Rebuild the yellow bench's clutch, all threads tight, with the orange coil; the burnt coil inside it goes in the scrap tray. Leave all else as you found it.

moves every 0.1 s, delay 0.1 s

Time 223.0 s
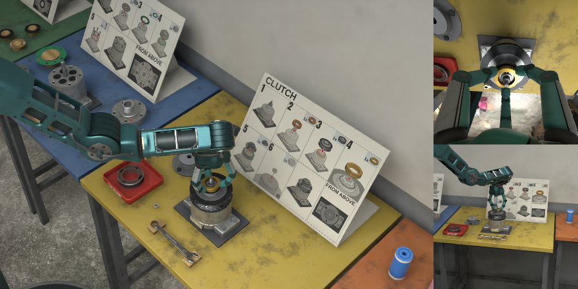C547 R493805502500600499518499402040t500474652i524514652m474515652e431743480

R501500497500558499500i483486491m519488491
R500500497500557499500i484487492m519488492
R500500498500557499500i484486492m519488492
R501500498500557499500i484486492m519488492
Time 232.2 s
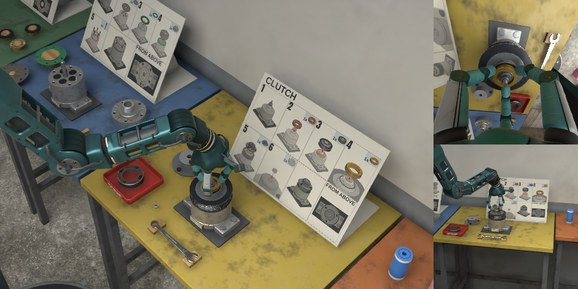C547 R493805501500600500407500465040t500471652i524514652m476514652e412756482

R501499500500474501500t500498500i501501500m499501500
R500500499500455501500t500498500i501501500m499500500
R500501499500445500500t500498500
R500501500501443500500
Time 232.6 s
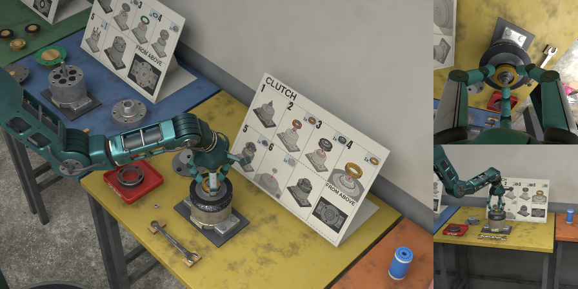C547 R493805501500600500424500435046t500468652i526515652m473516653e415755481

R500500500501443501500
R500500500501443501500t500501500
R500500501501443501500
R500500501501444501500
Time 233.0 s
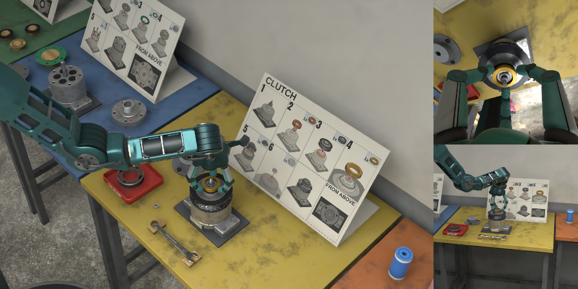C547 R494805500500600499496499400047t500467652i527515652m473516653e427747479

R499499500501449500500
R499499500500454500500
R499499500500464500500
R500499501500481501500
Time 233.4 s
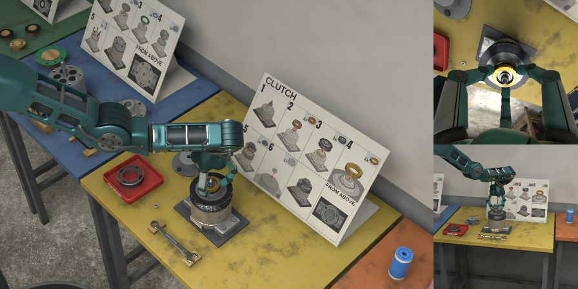C547 R493806501500600500565500424047t500468652i527515652m473516653e441733481

hold
Ri501501500m499500500
R499500500500500500500m498501500
hold
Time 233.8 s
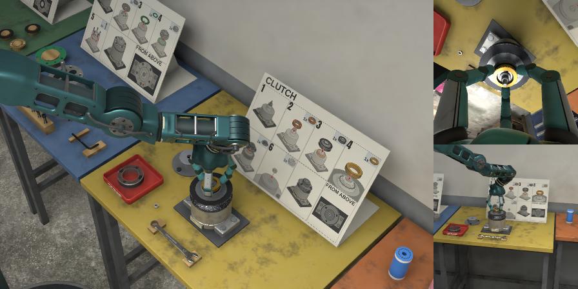C547 R493805501500600500577501436046t500468652i527516652m473516653e445726483

hold
Rt500499500
R501500500500501500500t500504500i496498500m505497499
R500500500500502500500
R500499499500503499500
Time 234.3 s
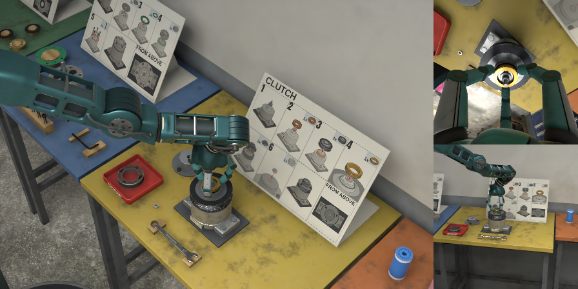C547 R493805501500600500577501436047t500468652i527516652m471516653e445726483

R500500499500504499500t500499500i499500500m501500500
R500500499500513500500t500506498i492496497m507496497
R501500500500532500500t500512496i485491494m515491494
R500501500500548500500t500518493i479488490m521488490
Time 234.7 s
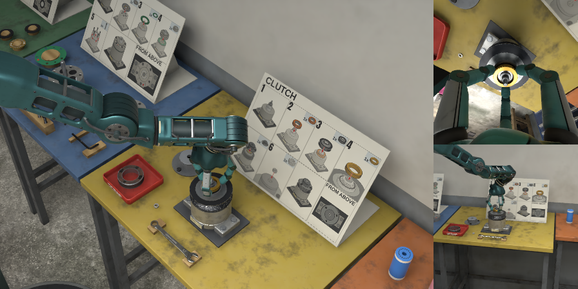C547 R493805501500600500571500429043t500469652i526515652m474515652e442730482

R500500499500555500500i481489491
R500500499500556500500m519489491
R500500500500556500500i481489491
R500500500500557499500
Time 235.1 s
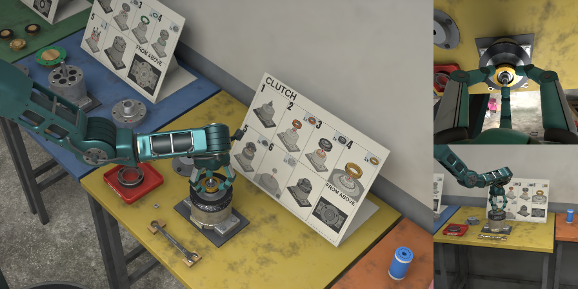C547 R493805501499600500504500400040t500471652i524514652m476514652e429746479

R500499499500557499500
R500499499500556499500
R501500499500556500500
R501499499500548499500
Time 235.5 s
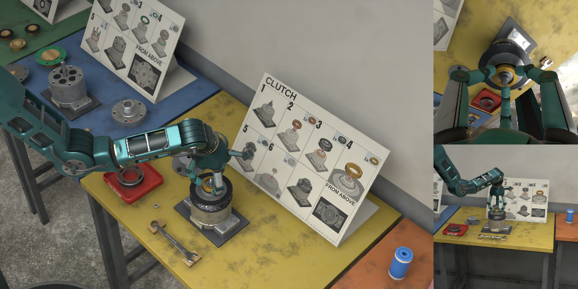C547 R493805501500600500430500429040t500471652i524514652m476514652e416754480

R501499499500527499500
hold
hold
R501499499500498500500t500513495i484490493m516490493
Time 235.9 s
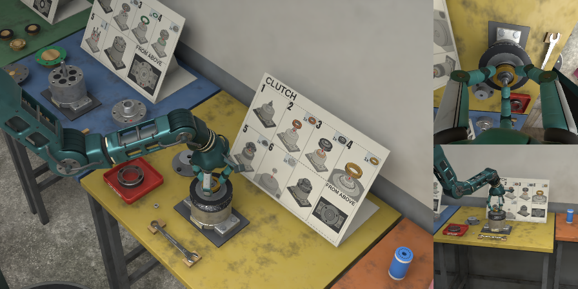C547 R493805501500600500406500466040t500471652i524514652m475514652e412756482

R501499499500497500500t500506498i493496497m507496497
R501499499500496500500t500499500i501500500m499500500
R501499500499492500500t500499500
R501500500499474501500t500498500i501501500m499500500
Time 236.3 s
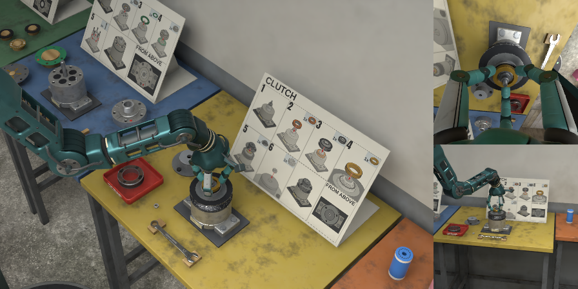C547 R493805501501600500407501464042t500470652i524514652m474515652e412756482

R500500500500455501500t500498500i502501500m499500500
R500500499501445500500t500498500
R500501499501443500500
R500500500500443501500
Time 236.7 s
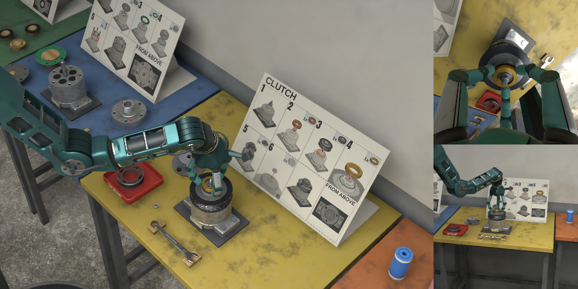C547 R493805500500600499439500421047t500468652i526515652m472516653e417754480

R500500501500443501500t500501500
R499500501501443501500
R499499501501445501500
R500499500501448501500
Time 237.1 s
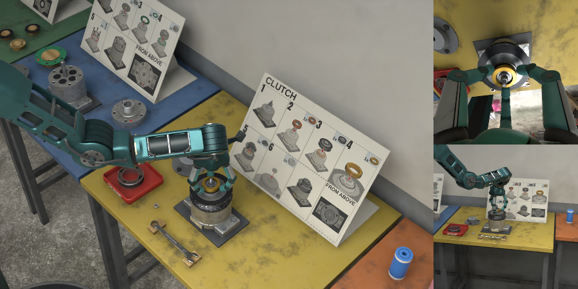C547 R494806500501600499517499401047t500467652i527516652m472516652e430744479

R501499500500451500500
R500499500500465500500
R499499500500484501500
Rt500502499
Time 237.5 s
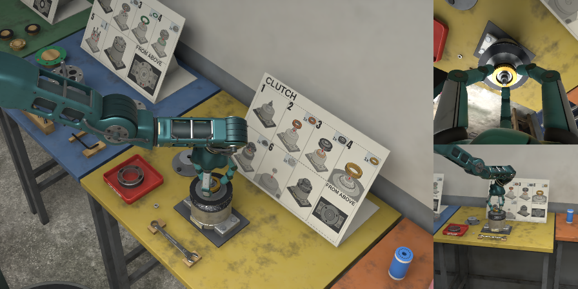C547 R494805501501600500574500433047t500467652i527516652m472516652e443729482

hold
R500500500500500500500
hold
Rt500498500i498499500m503498500
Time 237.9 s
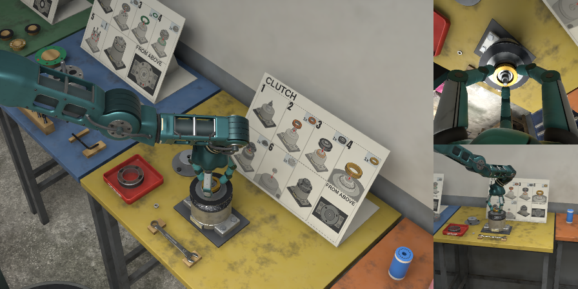C547 R493805501500600500577500436047t500468652i527516652m472516652e445727483

R500500500500502500500t500498501i496498500m504497500
R500500500500503500500
R499500500499504500500i496498500m504497500
R500500500499508500500t500504499i495497498m505497498
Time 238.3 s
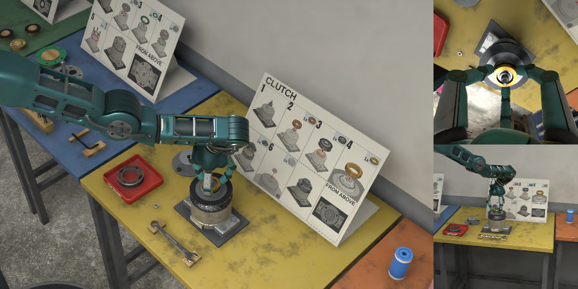C547 R494805501500600500575500434045t500466652i525515652m475515653e444727483

R500501500500526500500t500510497i488493495m513493495
R499501500500544500500t500516494i481489490m520488490
R499500500500553499500i481489490m521488489
R499500500501555499500i481489491
